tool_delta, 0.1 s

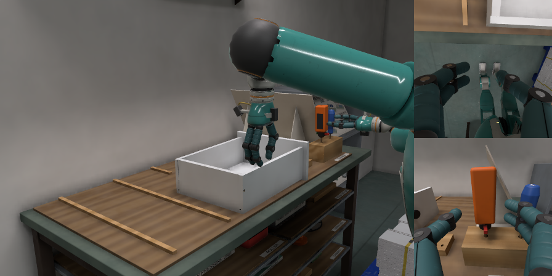R 504 307 1484, -80 2 61, 60 -4 80, 65, tips 0 -41 145, 12 40 147, -12 40 147. L 137 283 939, 2 100 4, 67 -4 74, 40, tips 0 29 145, 12 -27 146, -12 -28 146. Base. Camera 480, -1 24 97, 100 3 0

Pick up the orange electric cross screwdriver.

R500500526501500499501t500500500i500500500m500500500 L499500501500500500501t500500500i500500500m500500500 B500500500
